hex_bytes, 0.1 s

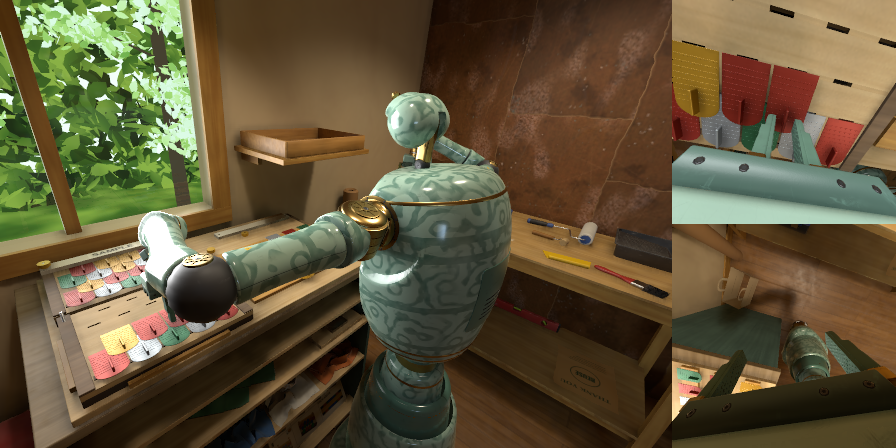R 344 326 1224, -1 100 0, 97 1 -24, 110. L -340 494 567, 4 100 -4, 69 0 72, 24. Base. Camera 567, 2 40 92, 100 -6 0

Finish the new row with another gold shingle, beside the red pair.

8008008008008008000008268787B3800800800C85800800800
